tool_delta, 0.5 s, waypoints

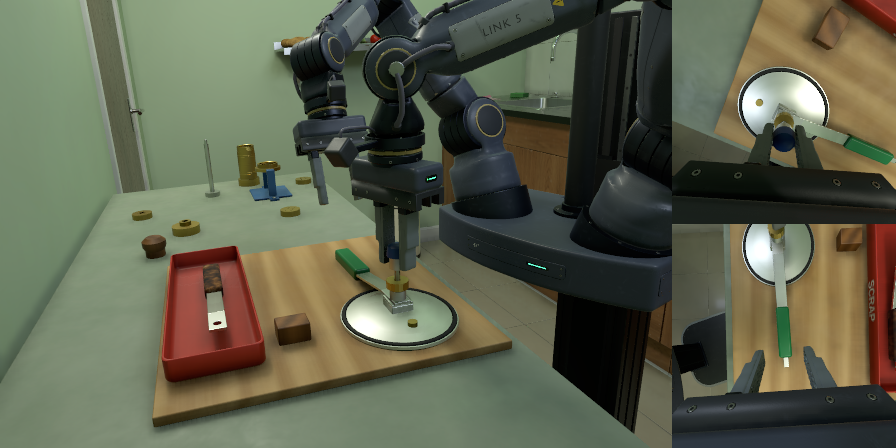R -5 204 792, 11 94 -32, -95 0 -32, 48. L 62 235 592, 0 100 0, -61 0 79, 26. Base. Camera 332, -2 30 95, 100 6 0

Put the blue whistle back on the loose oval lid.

R500500500500501500500 L500500515500500501474 B499500500
